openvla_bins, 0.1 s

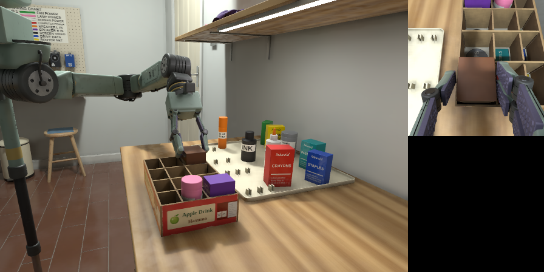R -29 27 635, 21 90 -39, -94 7 -33, 55. Base. Camera 1082, 2 -97 -26

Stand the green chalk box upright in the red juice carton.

128 123 127 128 128 128 132 128 128 128
